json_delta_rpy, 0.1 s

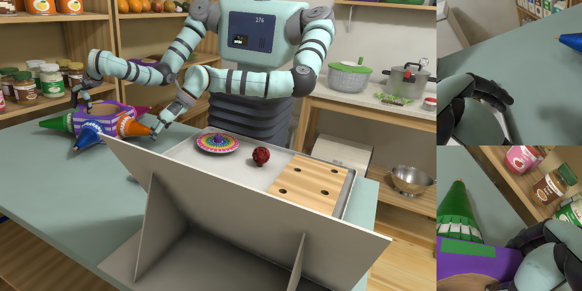R 532 -416 77, 0 0 -100, 13 -99 0, 34, tips 13 16 104, 18 63 105, 3 63 105. L 524 -69 88, -7 -46 -89, -99 -8 12, 59, tips 12 -3 104, 18 -75 105, 3 -75 105. Base. Camera 1159 483 470, -78 -43 -45, -50 86 6

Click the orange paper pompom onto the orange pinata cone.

{"right": {"grip": 0.24}, "left": {"position": {"x": 4.0, "y": 5.9, "z": 1.6}, "rotation": {"roll": 3.7, "pitch": -0.8, "yaw": -1.3}}}
